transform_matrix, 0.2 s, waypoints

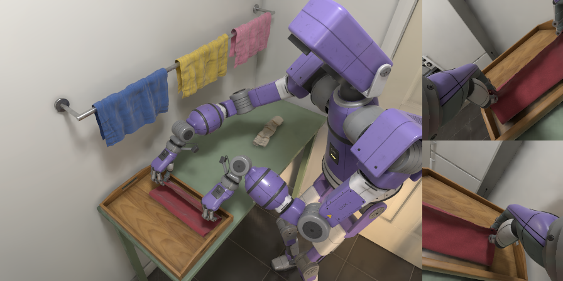R 616 -216 77, 10 8 -99, 91 40 13, 0, tips 14 44 122, 21 54 125, 4 57 124, -12 51 120. L 482 -17 77, 12 3 -99, -90 -41 -12, 0, tips 15 -42 123, 21 -52 126, 4 -51 124, -12 -45 121. Base. Camera 620 554 972, -19 -71 -68, -96 28 -2
right matrix: -0.404 0.909 0.102 0.616 0.914 0.397 0.080 -0.216 0.032 0.126 -0.992 0.077; gripper: 0.000; thumb: 0.014 0.044 0.122; index: 0.021 0.054 0.125; middle: 0.004 0.057 0.124; ring: -0.012 0.051 0.120
left matrix: 0.416 -0.901 0.122 0.482 -0.909 -0.415 0.033 -0.017 0.020 -0.125 -0.992 0.077; gripper: 0.000; thumb: 0.015 -0.042 0.123; index: 0.021 -0.052 0.126; middle: 0.004 -0.051 0.124; ring: -0.012 -0.045 0.121
base: 0.000 0.000 0.000

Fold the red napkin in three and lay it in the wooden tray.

right matrix: -0.407 0.909 0.087 0.627 0.913 0.402 0.070 -0.208 0.028 0.108 -0.994 0.067; thumb: 0.016 0.052 0.119; index: 0.020 0.047 0.122
left matrix: 0.424 -0.899 0.105 0.493 -0.905 -0.424 0.024 -0.010 0.023 -0.105 -0.994 0.067; thumb: 0.016 -0.052 0.119; index: 0.020 -0.043 0.122; middle: 0.004 -0.050 0.124; ring: -0.012 -0.045 0.120
